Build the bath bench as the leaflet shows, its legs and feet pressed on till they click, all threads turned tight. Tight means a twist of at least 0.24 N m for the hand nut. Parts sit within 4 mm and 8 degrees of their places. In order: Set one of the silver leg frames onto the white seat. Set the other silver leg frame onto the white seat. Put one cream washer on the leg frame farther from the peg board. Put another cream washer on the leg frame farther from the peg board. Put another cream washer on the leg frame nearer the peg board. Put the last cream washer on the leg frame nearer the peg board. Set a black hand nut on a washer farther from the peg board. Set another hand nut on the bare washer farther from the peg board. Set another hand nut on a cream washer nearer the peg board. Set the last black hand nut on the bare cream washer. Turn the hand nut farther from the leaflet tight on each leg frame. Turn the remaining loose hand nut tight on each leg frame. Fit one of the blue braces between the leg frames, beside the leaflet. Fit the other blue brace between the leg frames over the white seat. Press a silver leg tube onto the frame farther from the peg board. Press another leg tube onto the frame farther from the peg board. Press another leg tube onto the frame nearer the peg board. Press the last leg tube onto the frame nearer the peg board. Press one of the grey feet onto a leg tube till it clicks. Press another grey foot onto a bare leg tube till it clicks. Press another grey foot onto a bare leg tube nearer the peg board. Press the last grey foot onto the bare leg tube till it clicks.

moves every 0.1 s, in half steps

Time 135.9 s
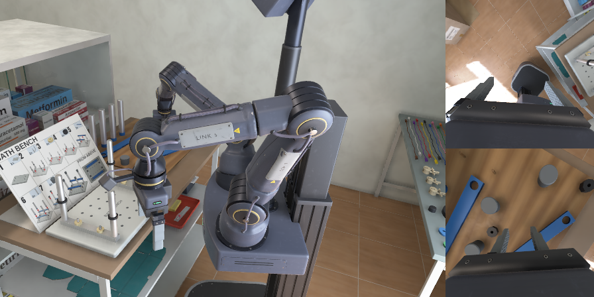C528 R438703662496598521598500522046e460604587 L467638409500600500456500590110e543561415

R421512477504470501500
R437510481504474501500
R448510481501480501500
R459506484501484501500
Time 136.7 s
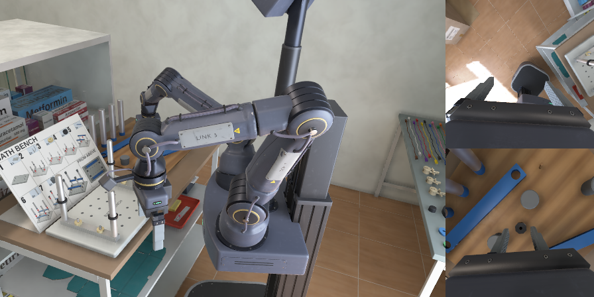C528 R420707656490597522591500542046e456609583 L467638409500600500456500590110e543561415

hold
hold
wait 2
R506522500500502500500
R508544500
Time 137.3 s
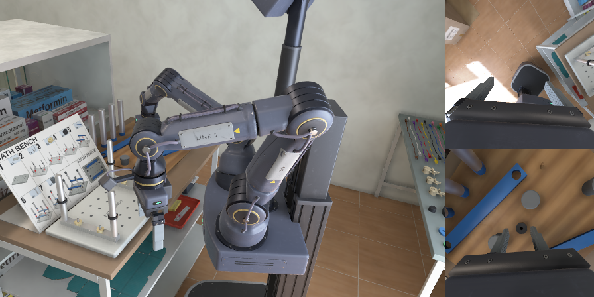C528 R420708656490597522591500541046e456610583 L467638409500600500456500590110e543561415

R508556500500502500500
R506546500
R504528499
R501508499
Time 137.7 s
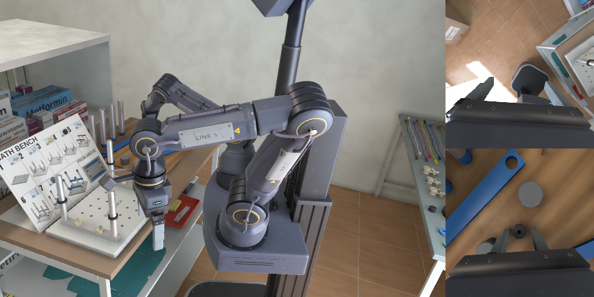C528 R421718656490597522591500540046e455615585 L467638409500600500456500590110e543561415

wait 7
R501498499500500500460
R501498499500500500460
R501498499500500500460
hold
